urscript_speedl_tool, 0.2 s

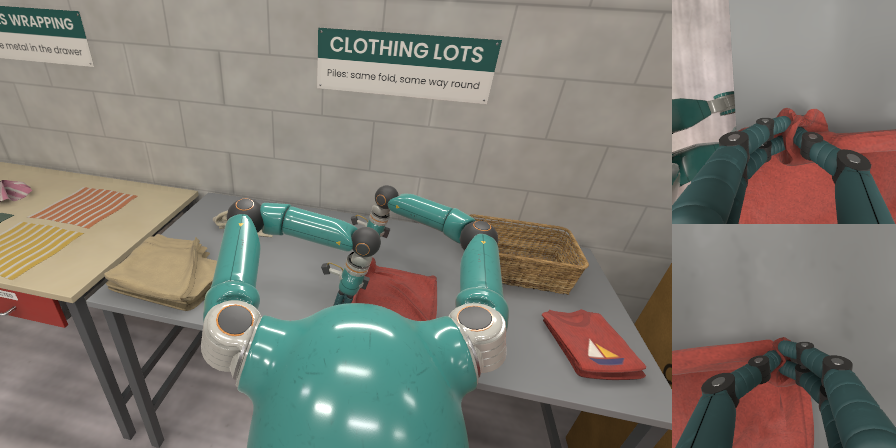R 128 770 1060, -20 98 4, 28 2 96, 0, tips 0 -11 145, 12 2 146, -12 1 146. L 44 751 786, -21 98 4, 28 2 96, 0, tips 0 15 145, 12 -1 147, -12 -2 146. Base. Camera 828, 2 52 85, 100 -4 0

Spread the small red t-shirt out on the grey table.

speedl(in_tool([-0.065, -0.003, -0.002, 0.03, 0.27, 0.00]), a=5) # right
rq_move(255) # right
set_thumb([0.000, 0.000, 0.000]) # right
set_index([0.000, 0.000, 0.000]) # right
set_middle([0.000, 0.000, 0.000]) # right
speedl(in_tool([-0.086, 0.004, -0.003, -0.03, 0.27, -0.01]), a=5) # left
rq_move(255) # left
set_thumb([0.000, 0.000, 0.000]) # left
set_index([0.000, 0.000, 0.000]) # left
set_middle([0.000, 0.000, 0.000]) # left
set_base([0.000, 0.000, 0.00])
